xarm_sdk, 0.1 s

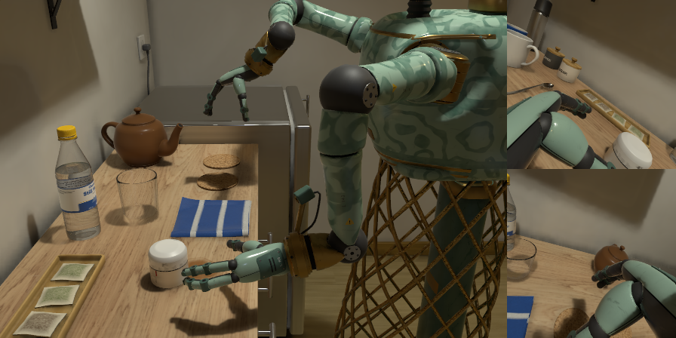R 430 -41 185, 16 26 -95, 86 -52 1, 81, tips 13 -11 103, 18 90 104, 3 90 105. L 431 345 71, 79 -54 -28, -56 -83 0, 81, tips 12 11 103, 17 -88 104, 4 -90 105. Camera 357 927 459, 1 -92 -39, -100 -1 -1
right.set_servo_cartesian([429.7, -41.5, 184.8, 179.7, -18.0, 59.0])
right.set_gripper_position(850)
right.move_thumb(12.7, -10.8, 103.1)
right.move_index(17.7, 89.5, 103.9)
right.move_middle(3.1, 89.7, 105.4)
left.set_servo_cartesian([430.7, 345.2, 71.2, 179.0, -73.8, -33.3])
left.set_gripper_position(850)
left.move_thumb(12.3, 11.2, 103.0)
left.move_index(17.5, -88.5, 104.4)
left.move_middle(3.9, -89.9, 105.3)

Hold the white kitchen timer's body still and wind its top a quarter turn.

right.set_servo_cartesian([430.3, -42.1, 184.5, 179.7, -18.0, 58.9])
right.move_thumb(12.6, -10.8, 102.8)
right.move_index(17.6, 89.5, 103.9)
right.move_middle(3.2, 89.9, 105.4)
left.set_servo_cartesian([425.9, 349.7, 77.6, 179.5, -74.0, -33.9])
left.move_thumb(12.6, 11.6, 102.7)
left.move_index(17.3, -88.6, 104.4)
left.move_middle(3.9, -90.1, 105.2)
